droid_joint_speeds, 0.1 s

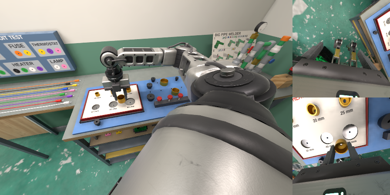R joints 69 61 -70 112 -99 95 -88, 403 -269 855, -1 0 -100, -67 -74 1, 39. L joints 115 40 -86 111 116 -102 74, 361 136 1057, 0 0 -100, 0 -100 0, 110. Torso joints 341. Base. Head -53 46. Camera 88 -65 1215, 42 -56 -72, -80 -60 0

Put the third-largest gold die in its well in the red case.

[0.08, -0.80, -0.03, -0.75, -0.20, 0.09, -0.22, 1.00, 0.00, 0.00, 0.00, -0.01, 0.00, 0.00, -0.01, 0.00, -0.002, 0.000, 0.000, 0.00, 0.00, 0.00]
